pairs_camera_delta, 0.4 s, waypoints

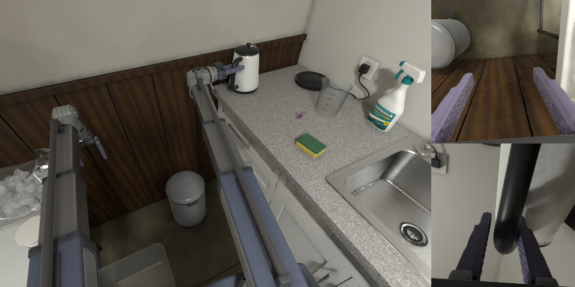R 110 -361 1011, 84 -37 39, -54 -51 67, 31. L -518 68 916, 0 70 71, -90 31 -31, 80. Camera 1537, 0 -70 -71

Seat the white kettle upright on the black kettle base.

R: position x=+5 y=-8 z=-3 rotation rx=+1.1 ry=+1.3 rz=-1.2 | L: position x=+0 y=+0 z=+0 rotation rx=+0.1 ry=+0.0 rz=+0.0
